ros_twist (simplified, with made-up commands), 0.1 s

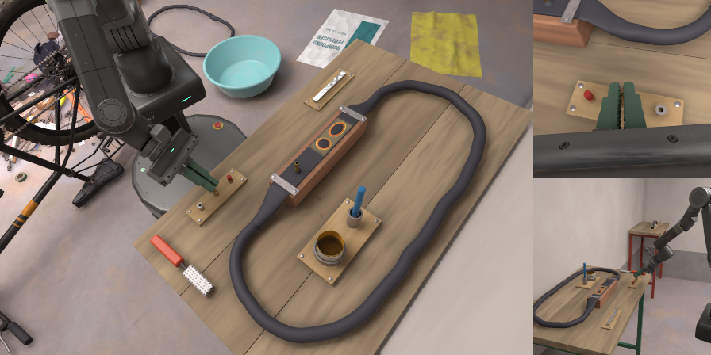R 588 -50 857, 67 38 -64, 49 -87 0, 4. Camera 995 -108 1462, -48 23 -84, 57 82 -11

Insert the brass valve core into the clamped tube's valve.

twist: {linear: {x: 0.016, y: 0.059, z: 0.153}, angular: {x: 0.00, y: 0.00, z: 0.00}}
gripper: {position: 0.000}
